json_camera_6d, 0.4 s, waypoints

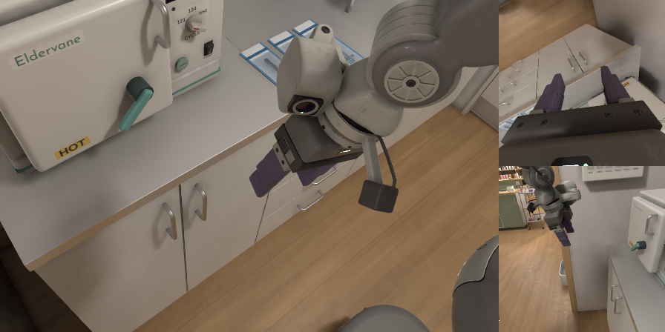R 43 14 516, -42 47 77, -82 16 -54, 62. Camera 1549, 10 -55 -83
{"arm": {"position": [0.043, 0.014, 0.516], "rotation": [0.384, 0.865, -0.323, -0.823, 0.162, -0.544], "gripper": 0.062}}

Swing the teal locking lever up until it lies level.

{"arm": {"position": [-0.060, -0.007, 0.613], "rotation": [-0.020, 0.994, -0.104, -0.703, -0.088, -0.706], "gripper": 0.048}}
